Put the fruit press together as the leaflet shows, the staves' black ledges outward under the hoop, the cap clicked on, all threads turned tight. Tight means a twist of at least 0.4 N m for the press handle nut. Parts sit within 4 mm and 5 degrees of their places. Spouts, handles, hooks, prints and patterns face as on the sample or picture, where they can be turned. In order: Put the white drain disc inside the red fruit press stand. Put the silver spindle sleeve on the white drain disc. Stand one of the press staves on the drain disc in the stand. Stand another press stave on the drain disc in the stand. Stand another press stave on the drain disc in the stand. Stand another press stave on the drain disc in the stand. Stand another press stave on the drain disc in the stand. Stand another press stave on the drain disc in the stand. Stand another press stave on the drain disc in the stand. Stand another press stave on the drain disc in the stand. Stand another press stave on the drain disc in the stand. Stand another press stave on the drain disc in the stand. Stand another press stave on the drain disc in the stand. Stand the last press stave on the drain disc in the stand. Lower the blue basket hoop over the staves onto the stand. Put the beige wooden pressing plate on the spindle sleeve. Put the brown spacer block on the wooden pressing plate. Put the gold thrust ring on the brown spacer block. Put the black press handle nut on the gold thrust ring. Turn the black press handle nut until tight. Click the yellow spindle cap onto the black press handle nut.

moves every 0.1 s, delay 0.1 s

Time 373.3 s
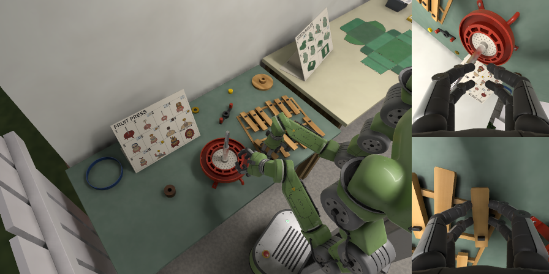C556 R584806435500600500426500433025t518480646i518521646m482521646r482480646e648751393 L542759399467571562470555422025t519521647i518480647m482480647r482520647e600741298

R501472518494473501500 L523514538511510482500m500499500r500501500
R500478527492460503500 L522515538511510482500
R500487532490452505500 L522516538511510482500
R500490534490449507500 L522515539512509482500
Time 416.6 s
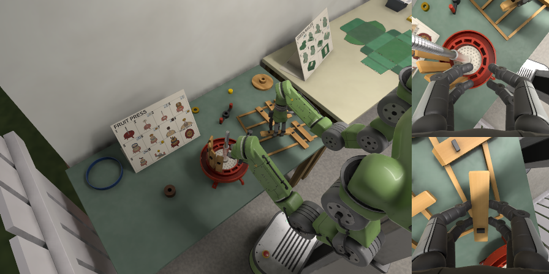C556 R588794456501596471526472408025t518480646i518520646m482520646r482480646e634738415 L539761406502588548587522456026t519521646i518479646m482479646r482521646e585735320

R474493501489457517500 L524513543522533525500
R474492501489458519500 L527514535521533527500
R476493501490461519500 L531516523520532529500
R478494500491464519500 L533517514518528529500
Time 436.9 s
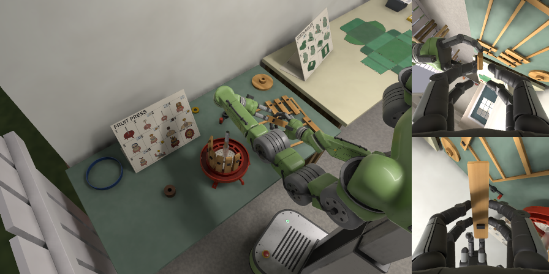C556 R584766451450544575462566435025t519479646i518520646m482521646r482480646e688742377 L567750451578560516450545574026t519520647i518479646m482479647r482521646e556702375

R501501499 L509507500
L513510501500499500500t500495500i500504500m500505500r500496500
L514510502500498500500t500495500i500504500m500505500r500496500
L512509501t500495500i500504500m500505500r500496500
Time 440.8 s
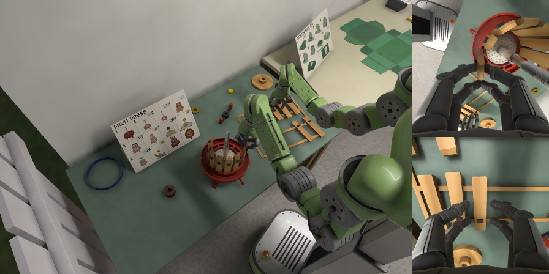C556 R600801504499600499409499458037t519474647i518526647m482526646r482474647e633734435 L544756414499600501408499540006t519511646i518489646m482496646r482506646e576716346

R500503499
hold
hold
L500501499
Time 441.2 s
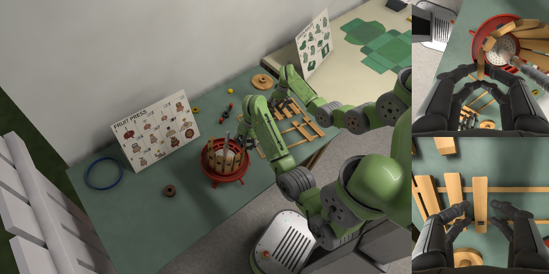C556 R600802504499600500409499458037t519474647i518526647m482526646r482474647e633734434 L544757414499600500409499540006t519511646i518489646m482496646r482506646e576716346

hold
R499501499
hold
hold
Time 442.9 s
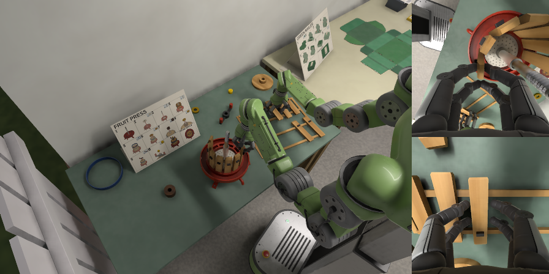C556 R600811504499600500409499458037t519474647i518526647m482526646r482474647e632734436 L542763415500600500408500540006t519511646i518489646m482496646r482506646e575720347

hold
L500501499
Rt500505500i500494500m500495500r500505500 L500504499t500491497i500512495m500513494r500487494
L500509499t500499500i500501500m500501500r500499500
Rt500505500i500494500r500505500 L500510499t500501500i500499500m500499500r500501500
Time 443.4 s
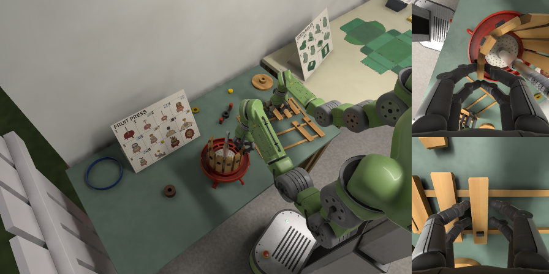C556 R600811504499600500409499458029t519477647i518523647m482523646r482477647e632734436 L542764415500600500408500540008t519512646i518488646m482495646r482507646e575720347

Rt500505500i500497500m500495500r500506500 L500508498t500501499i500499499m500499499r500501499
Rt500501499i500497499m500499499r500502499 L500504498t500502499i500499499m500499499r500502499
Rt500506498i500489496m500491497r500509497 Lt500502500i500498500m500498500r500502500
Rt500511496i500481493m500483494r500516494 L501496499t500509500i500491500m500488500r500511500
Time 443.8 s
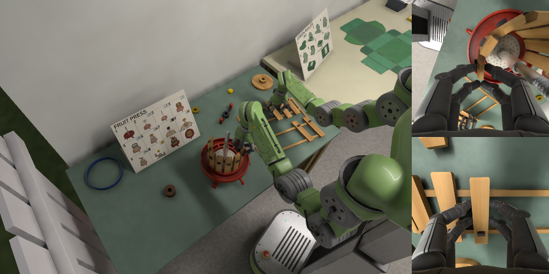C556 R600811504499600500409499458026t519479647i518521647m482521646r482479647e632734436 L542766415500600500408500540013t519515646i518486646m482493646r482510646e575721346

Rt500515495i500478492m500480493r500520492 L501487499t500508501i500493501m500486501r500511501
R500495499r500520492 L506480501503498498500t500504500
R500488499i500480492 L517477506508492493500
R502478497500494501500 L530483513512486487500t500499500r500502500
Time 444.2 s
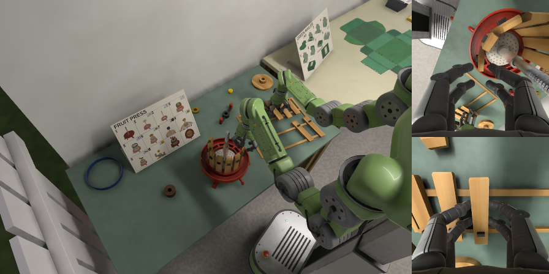C556 R599808504499600500409499458025t519479647i518520646m482520646r482479646e632734435 L546758417505600506406502535026t519521646i518479647m482480647r482520647e575718345

R505468493500485502500 L541497521516481481500
R508465488500473504500 L545507529518478476500
R511468484500460506500 L543511536517478472500
R514471482501453507500e513508487 L539512540515479470500e500506498
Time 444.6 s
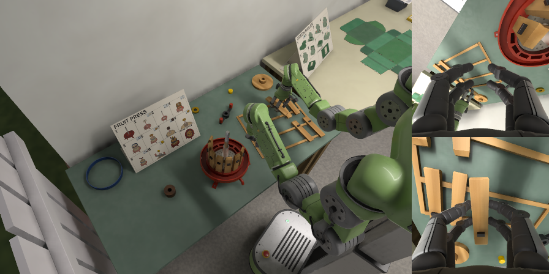C556 R603793499492600499439494421025t519479647i518520646m482520646r482479646e637737429 L567759432534586537406535506025t519520646i518479647m482480647r482521647e578722341

R514473482502450508500 L536511542513480468500e500510501
R514474481503450508500e507499494 L531510541512482467500e498515504
R514473481505450508500e511500489 L525507538511483466500
R514474481506452509500 L520505534509485465500
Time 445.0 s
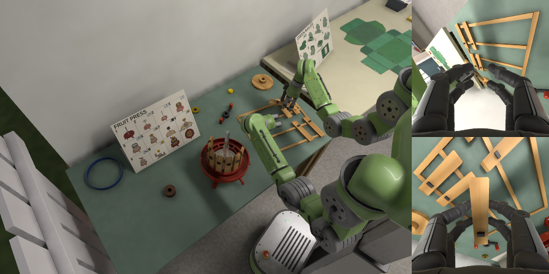C556 R609780491482598496509498400025t519479647i518520646m482520646r482479646e643739423 L581762450558556559435575492025t519520646i518479647m482480647r482521647e578726342

R513475481507454509500 L517503531508487465500
R512479483507459508500 L515503529507490470500
R509482487506466507500 L516505527505493479500
R507487491504475505500 L516506523503496487500
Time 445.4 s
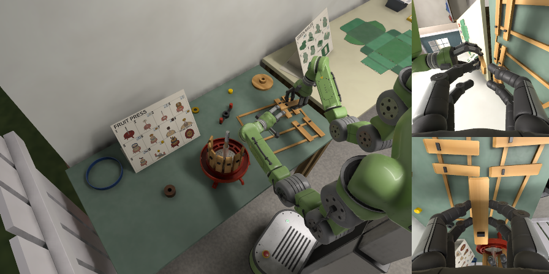C556 R613772485474596494557510418025t519479647i518520646m482520646r482479646e647738418 L588762462566529569467594492025t519520646i518479647m482480647r482521647e576730348

R505492493503483503500 L514506517
R503496495502489502500 L509504510
hold
R500500498
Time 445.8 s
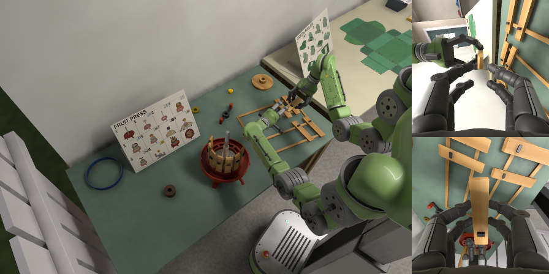C556 R614769483472596492570515430025t519479647i518520646m482520646r482479646e648736417 L592763467566525571472596493025t519520646i518479647m482480647r482521647e576729352

L500501498
hold
hold
hold
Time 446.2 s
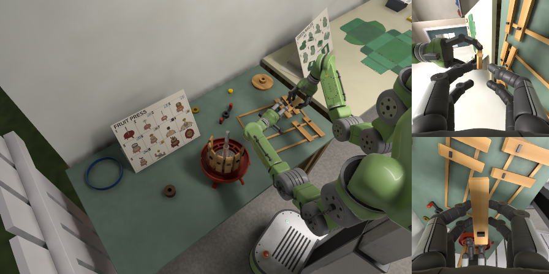C556 R614769483472596492570515430025t519479647i518520646m482520646r482479646e648736417 L592763467566525571472596493025t519520646i518479647m482480647r482521647e576730352

L504502503t500498501i500503500m500504500r500497500
L508503506t500496501i500505500m500506500r500495500
L511503509500499500500t500495500i500505500
L511504511499499500500t500494500i500505500m500506500r500495500
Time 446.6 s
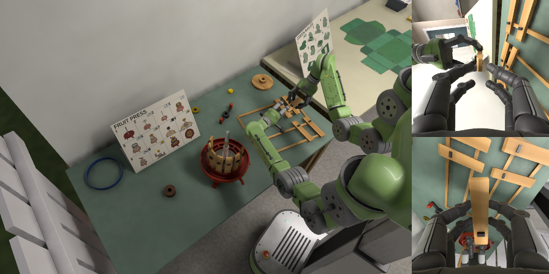C556 R614769483472596492570515430025t519479647i518520646m482520646r482479646e648736417 L595764470566525571472596493018t519517647i518483647m482484647r482517647e577729354

L510503509t500494500i500505500m500506500r500495500
L507502506t500495500i500505500m500506500r500495500
Lt500494500i500506500m500506500r500495500
Lt500499499i500500499m500506499r500495500
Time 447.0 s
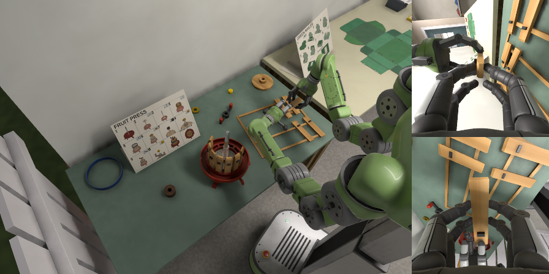C556 R614769483472596492570515430025t519479647i518520646m482520646r482479646e648736417 L598765473566525571472596492009t519512648i518487648m482491647r482512647e578728357

Li500500499m500505499r500495500
L501500499r500495500
Lt500496498i500506498m500504498r500496498
Lt500489496i500516494m500514493r500487493
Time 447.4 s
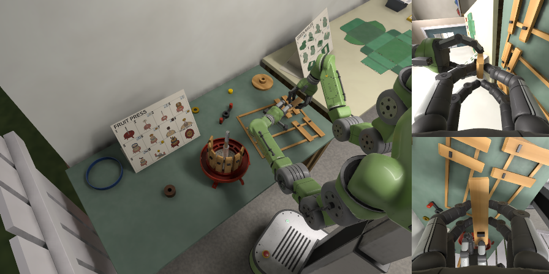C556 R614769483472596492570515430025t519479647i518520646m482520646r482480646e648736417 L598765473566525571472596492010t519512647i518486647m482494647r482508647e578728357

Lt500483492i500524488m500522487r500479487
Lt500481491i500526486m500525485r500476486
Lm500524486
Li500525487
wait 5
Rt500507497i500490497m500491497r500510497 L499500498
R499501498t500499500i500499500m500499500r500501500
Ri500501500m500501500r500499500 L499500498
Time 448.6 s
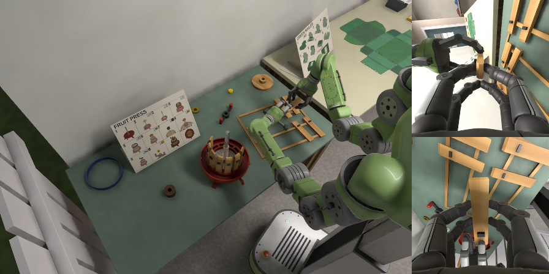C556 R614769483472596492570515430027t519478646i518521647m482521646r482479646e648736417 L598765473566526571472596492006t519510646i518488646m482496645r482506645e578729357

Rt500499500i500501500m500501500r500499500
Rt500499500i500502500m500502500r500498500
R501499499t500497500i500502500m500502500r500498500 L499500498
R503493500t500497500i500503500m500503500r500497500 L494503493500500501500
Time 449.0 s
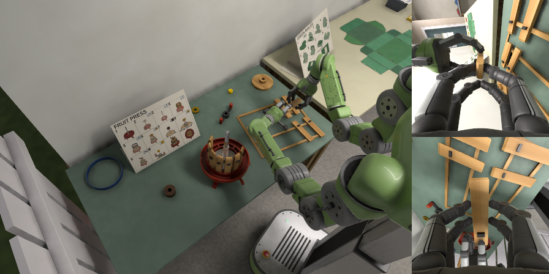C556 R614769483472596492570515430031t519476647i518523647m482523646r482476647e648736417 L598765472566526571472596492006t519510646i518488646m482496645r482506645e578729357

R505488499500502500500i500503500m500502500 L487505487498500504500
R510491496498513497500 L477501477494502512500
R514499492495525494500m500501500 L469494468490504521500
R515514488493536492500 L464489464487506526500
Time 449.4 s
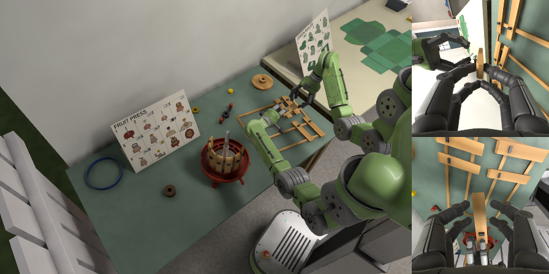C556 R618766482475597494555509417036t519474647i518526647m482525646r482474647e648734415 L588765464561542567455588485006t519510646i518488646m482496645r482506645e577728350

R515527486492543490500 L461487463484507529500
R515534485492547490500 L460487463482509530500
R515535485494548490500 L460487464482510529500
R515535485496548491500 L460487463481511528500
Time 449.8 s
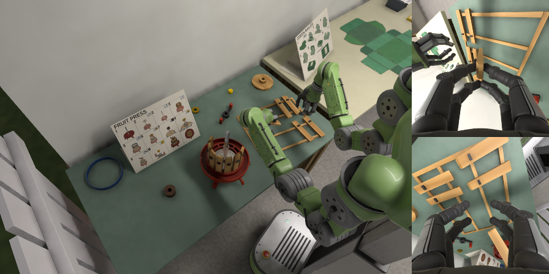C556 R625778476486599497491495401036t519474647i518526647m482526646r482474647e650744407 L570760448542578546421556476006t519510646i518488646m482496645r482506645e575720348

R515534484497548491500 L461487463480512527500
R514532484498546492500 L463487464479513525500
R513531485499542493500 L465489465479513523500
R511529488500535494500 L468492471482511519500
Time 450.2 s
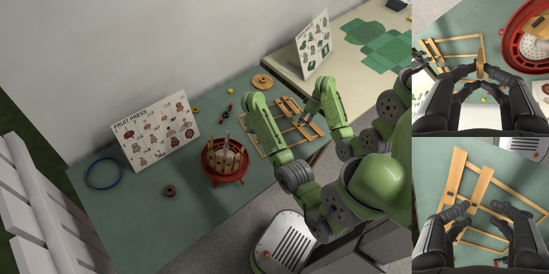C556 R632792470496600499430497429036t519474647i518526647m482526646r482474647e652749397 L553756432514598515403517482006t519510646i518488646m482496645r482506645e574711352

R508527491501527496500 L473497477485508514500
R504522495501515498500 L480503485491505509500
R501515497500506499500 L486507492496503504500
R500508498 L493505496498501501500
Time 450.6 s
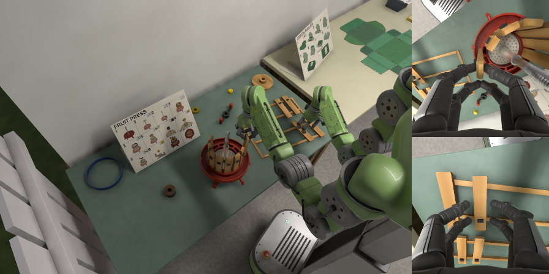C556 R634801467501600500414500450036t519474647i518526647m482526646r482474647e653750393 L543756425501600501401501489006t519510646i518488646m482496645r482506645e573710355

R500503499 L498502498499500501500
hold
hold
hold
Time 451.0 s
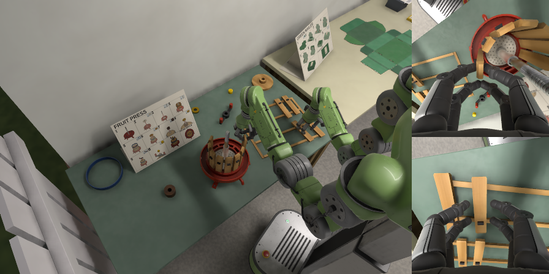C556 R634802467501600500414500450036t519474647i518526647m482526646r482474647e653750393 L543756425500600500401500489006t519510646i518488646m482496645r482506645e573710355

hold
R500506499 L497503499
R500512499 L494505499
R501516499 L496506499
R501517499 L499507499
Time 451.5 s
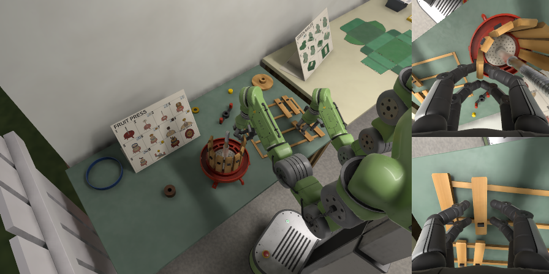C556 R634805468501600500414500450036t519474647i518526647m482526646r482474647e653750393 L541758425500600500401500489006t519510646i518488646m482496645r482506645e572710355

R500514499 L500508499
R500511499 L501509499
R500506499 L501509499
L500508499
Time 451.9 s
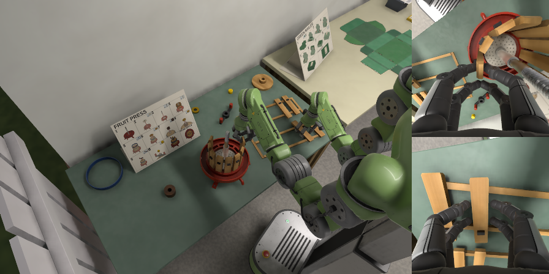C556 R634811468501600500414500450036t519474647i518526647m482526646r482474647e653751393 L541761425500600500401500489006t519510646i518488646m482496645r482506645e572712355

hold
L500502498
hold
hold
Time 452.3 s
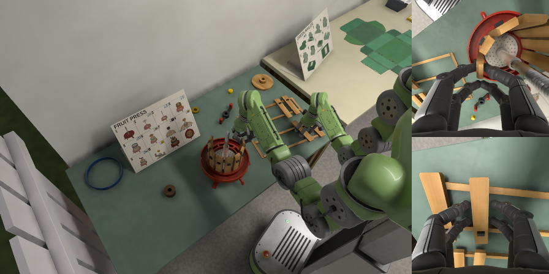C556 R634811468501600500414500450036t519474647i518526647m482526646r482474647e653751393 L541763425500600500401500489006t519510646i518488646m482496645r482506645e572713355

Rt500503500i500496500m500498501r500503500 L500506499t500486494i500520491m500518490r500482491
Rt500505500i500494500m500496501r500505500 L500511499t500495498i500507497m500506497r500494497
R500501499t500505500i500494500m500495500r500505500 L500510499t500501500i500499500m500499500r500501500
Rt500505500i500494500m500494500r500505500 L500505499t500501500i500499500m500499500r500501500
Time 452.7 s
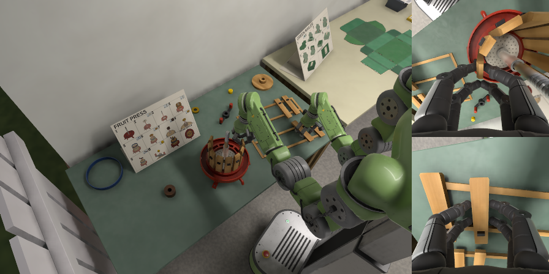C556 R634811468501600500414500450028t519478647i518522647m482523647r482478647e653751393 L541766425500600500401500489010t519512647i518486647m482494646r482508646e572714355

Rt500501500i500499500m500494500r500502500 Lt500502500i500499500m500499500r500501500
Rt500505498i500491497m500492498r500507498 Lt500502500i500498500m500498500r500502500
Rt500511496i500484494m500485494r500515495 L501493498t500505500i500495500m500493500r500507500
R500500499t500515494i500478491m500480491r500522491 L502485499500500499500t500509500i500492500m500487500r500511500
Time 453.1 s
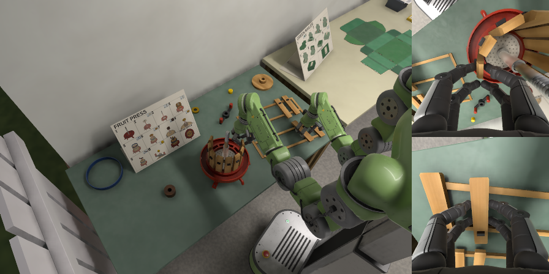C556 R634811468501600500414500450026t519479647i518521647m482521647r482479647e653751393 L541765425500600500401500489015t519514647i518484647m482492646r482510646e573714355

R500493499 L508477503503499496500t500506500i500494500m500488501
R500484500500498500500 L516474509508496493500i500498500r500507501
R497474503499491502500r500520492 L528485517513493487500t500501500
R492468507498482503500 L538499525518490481500m500498500
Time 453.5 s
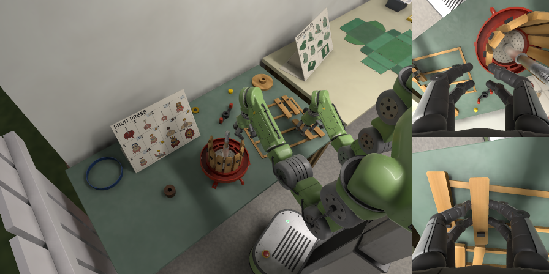C556 R634804468499600499417499445025t519479646i518520647m482520646r482479646e653750394 L549756430511599511402512484026t519521647i518479647m482481647r482520647e573710353

R486467514498469506500 L540506531519488477500
R481471519498458509500 L538508536518487475500
R479474522499454510500 L535510540517487474500
R479475522500453511500 L532510542516487473500
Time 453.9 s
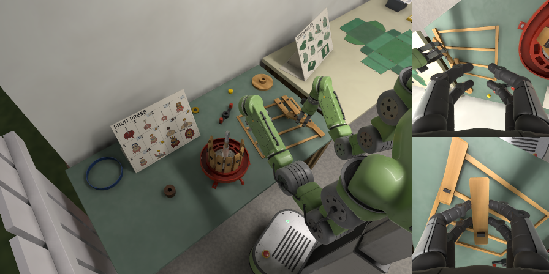C556 R625789477488599493468489406025t519479646i518520647m482520646r482480646e650747407 L568759448542580542421555474026t519521647i518479647m482479647r482521647e574716351

R479475522501453513500 L529508541515488472500
R479474521503454514500 L526506539514489471500
R481475519505456514500 L523504536513490471500
R482477518506460513500 L520503533511492474500
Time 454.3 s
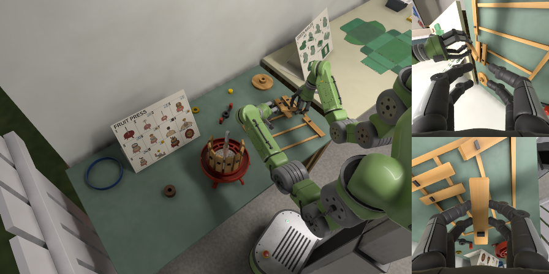C556 R617779486477596486528493404025t519479646i518520647m482520646r482480646e647740421 L579760464560553560451584476026t519521647i518479647m482479647r482521647e572721355

R485481515505467512500 L519505529508495481500
R488485512505473510500 L517507524505497489500
R492490508504481507500e497482513 L514508517502498495500e501500509
R494493505503488505500e499489506 L510506510e502498510
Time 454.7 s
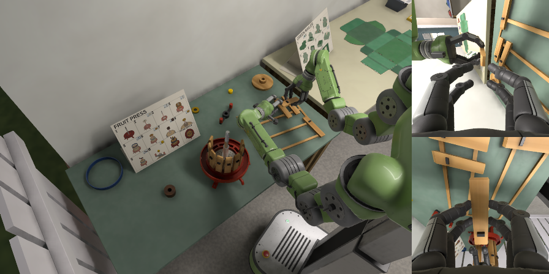C556 R611772492470594481565505424025t519479646i518520647m482520646r482480646e645733429 L587761475566536566469593480026t519521647i518479647m482479647r482521647e572722363

R497496501502494503500 L506503503
hold
hold
hold
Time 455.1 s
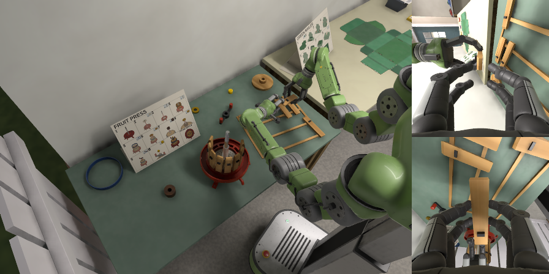C556 R610771492469593481569508428025t519479646i518520647m482520646r482480646e645732430 L588762476565536567469593480026t519521647i518479647m482479647r482521647e573722364

hold
L500501500
R500501499 L502502501t500495500i500505500m500505500r500494500
L505503504
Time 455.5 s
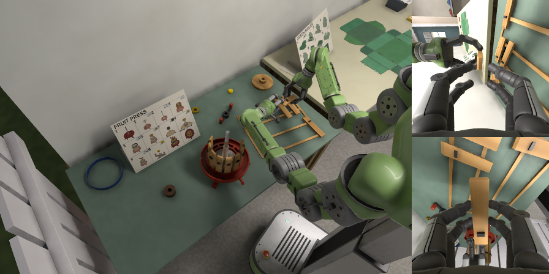C556 R610771492469593481568508428025t519479646i518520647m482520646r482480646e645732430 L589763477565536567469593480021t519519647i518481647m482481647r482518647e573722364

L509504507t500495500i500505500m500505500r500494500
L511505510500500501500t500495500i500505500m500505500r500494500
L511506510t500495500i500505500m500505500r500494500
L508504508t500495500i500505500m500505500r500494500
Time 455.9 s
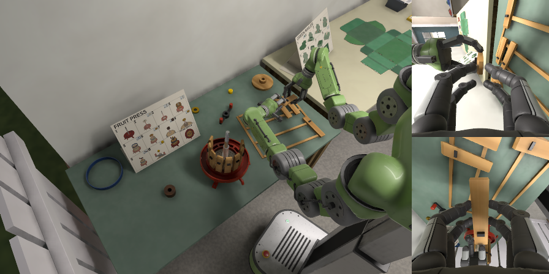C556 R610771492469593481568508428025t519479646i518520647m482520646r482480646e645732430 L593764481565536566468593480011t519513647i518486647m482486647r482512647e574720368

L505503504i500503500m500505500r500494500
Lt500500499i500501500m500505500r500494500
Lt500500499m500505500
Lt500498499i500503499m500501499r500498499
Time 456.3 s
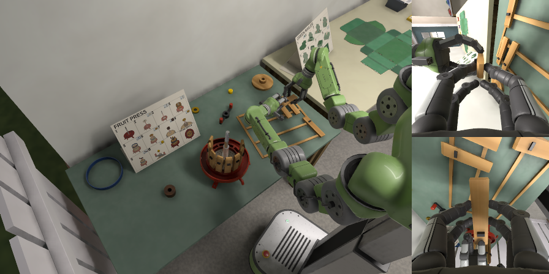C556 R610771492469593481568508428025t519479646i518520647m482520646r482480646e645732430 L594765482565536567468593480010t519513647i518487648m482492647r482506647e574720370

Lt500490497i500513495m500510495r500489494
Lt500484493i500522489m500519489r500480488
Lt500480491i500528485m500525486r500475485
hold
Lt500482491m500523487
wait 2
Rt500507498i500489497m500490497r500510497
R499500498t500499500i500499500m500499500r500501500
Ri500501500m500501500r500499500 L499500498
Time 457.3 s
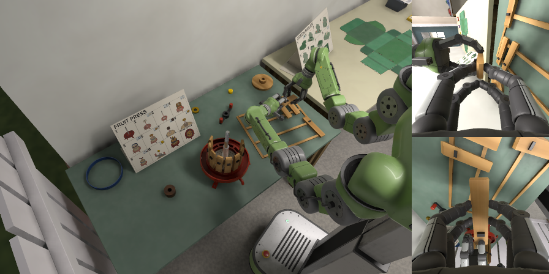C556 R610771492469593481568508428027t519478647i518521647m482521647r482478647e645732430 L594765482565536567468593480006t519510646i518488647m482494645r482504645e574720370

Rt500499500i500501500m500501500r500499500
Rt500499500i500502500m500502500r500498500 L500500499
R501500499t500498500i500502500m500502500r500498500 L500500498
R503493501t500497500i500503500m500503500r500497500 L495502493499500501500
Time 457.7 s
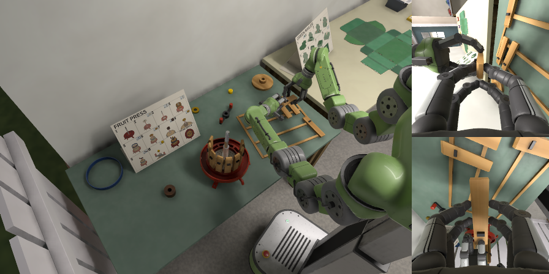C556 R610771492469593481568508428031t519476647i518523647m482523647r482476647e645732430 L594765482565536567468593480006t519510646i518488647m482494645r482504645e574720369

R505487503500502499500i500503500 L487504487498500502500
R506491507497513495500 L477499479493501507500
R505500510495527490500 L467494470487501514500
R503514512494538487500m500501500 L461489465483501519500
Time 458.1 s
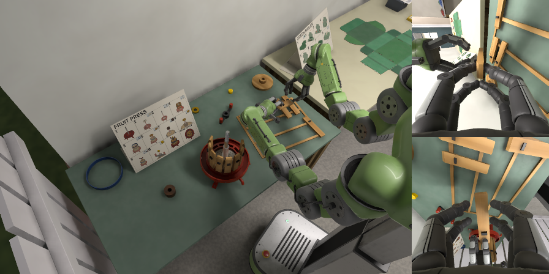C556 R613768495472595483553500415036t519474647i518526647m482526647r482474647e645730433 L584765474561550562458586471006t519510646i518488647m482494645r482504645e572720363

R500525512494545485500 L458488462480501521500e495477491
R499530513495548486500 L457486462479501522500
R499531513496549486500 L457486462478501522500
R499530513498549487500 L457486463478502522500
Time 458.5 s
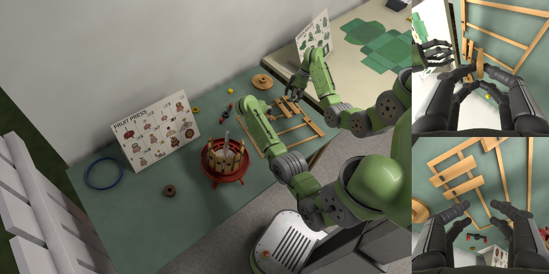C556 R613780502484598490485487402036t519474647i518526647m482526647r482474647e642736435 L565760457539582541434557451006t519510646i518488647m482494645r482504645e571711360

R498531512500549488500 L458487462478502522500
R498529511501548490500 L460487463478502521500
R499528510502545491500e492493503 L462489466479502519500
R500527508503538493500e494493502 L468493471483502516500
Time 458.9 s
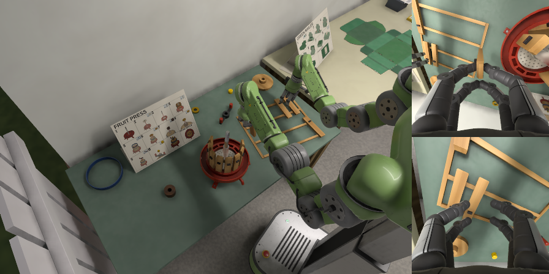C556 R613792507496600497423495436036t519474647i518526647m482526647r482474647e639735436 L546755442512598513421518441006t519510646i518488647m482494645r482504645e569702363

R499525506504529495500 L474498476488501512500
R500522502503517497500 L482503483492501507500
R500515500501507499500 L489506489
R500509499 L495505494499500502500
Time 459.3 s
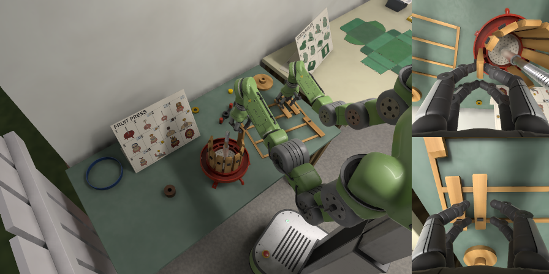C556 R613802509501600500408501460036t519474647i518526647m482526647r482474647e638735436 L537756434501600501419501441006t519510646i518488647m482494645r482504645e568700363

hold
hold
hold
hold
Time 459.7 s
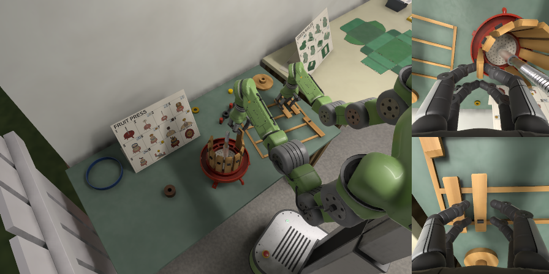C556 R613802509501600500408500460036t519474647i518526647m482526647r482474647e638735436 L537756434500600501419500441006t519510646i518488647m482494645r482504645e569701363

R500505499 L498503497
R500511499 L496505495500500499500
R501515499501500500500 L496507496
R500516499 L498507498
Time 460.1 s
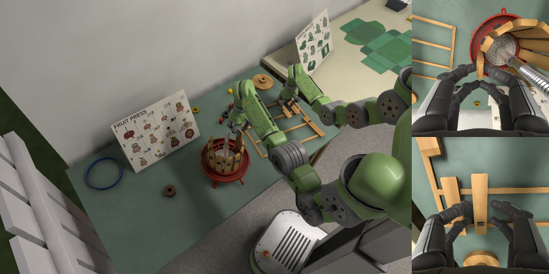C556 R613806509501600500408501460036t519474647i518526647m482526647r482474647e638734436 L536758433501600500419501441006t519510646i518488647m482494645r482504645e568701363

R500514500 L500508498
R500511499 L501508498
R501506499 L501508499
L500507499
